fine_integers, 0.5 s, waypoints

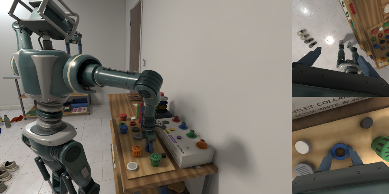R 236 -475 23, 5 -6 -100, -73 -68 0, 48. L 353 221 504, 0 0 -100, 0 -100 0, 110. Base. Camera -439 -755 583, 86 40 -32, 44 -90 5
23599,-47508,2308,28480,-12456,1100,4768,35295,22073,50376,31406,0,9,11000,0,0,0

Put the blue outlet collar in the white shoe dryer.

25774,-48845,7551,28474,-12449,1099,3726,35296,22070,50376,31407,-1,9,11000,-2,2,2
